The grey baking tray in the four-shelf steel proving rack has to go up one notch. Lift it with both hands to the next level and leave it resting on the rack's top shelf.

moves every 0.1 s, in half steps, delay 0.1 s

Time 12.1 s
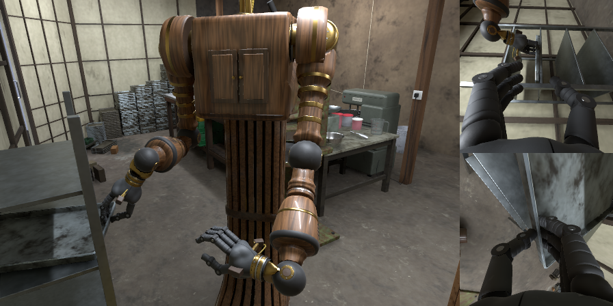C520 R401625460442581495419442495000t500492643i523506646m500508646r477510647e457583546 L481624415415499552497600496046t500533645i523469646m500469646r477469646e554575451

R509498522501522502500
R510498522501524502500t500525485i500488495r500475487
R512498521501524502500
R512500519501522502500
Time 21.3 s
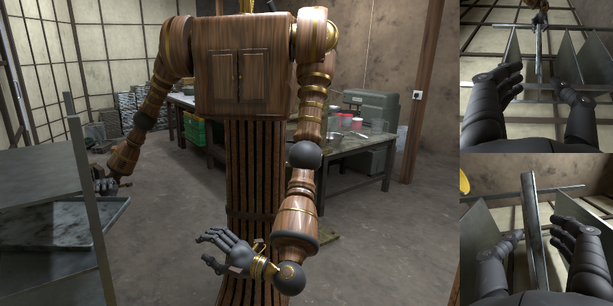C520 R379627501528484405495401516045t500468645i523531646m500531646r477531647e410566557 L481624415415499552497600496046t500533645i523469646m500469646r477469646e554575451

R519496450
R514500452t500503500i500496500m500496500r500496500
R510500464t500504500i500495500r500495500
R507500478m500495500r500495500
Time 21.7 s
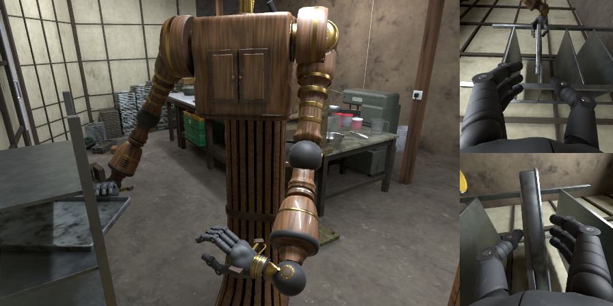C520 R383627491527484405496401516043t500469645i523529646m500529646r477530647e412565562 L482624415415499552497600496046t500533645i523469646m500469646r477469646e554575451

R503504490t500504500i500495500m500496500r500495500
R501506497t500504500i500495500m500496500r500495500
R500506500t500504500m500496500r500495500
R500506500t500504500i500495500m500496500r500495500
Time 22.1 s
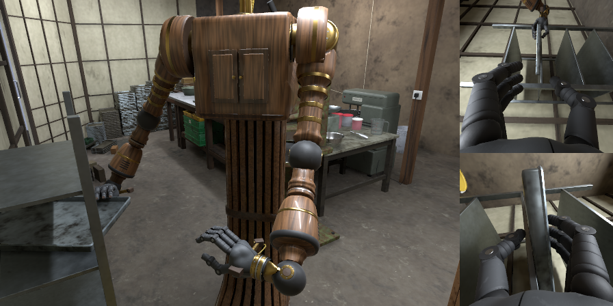C520 R384628489527484405495401516034t500473645i523523646m500524646r477524647e413566560 L482624416415499552497600496046t500533645i523469646m500469646r477469646e554575451

R500506500t500504500i500496500m500496500r500495500
R500504500t500504500i500495500m500496500r500495500
R500504500t500504500i500495500m500496500r500495500
Rt500504500i500496500m500496500r500495500
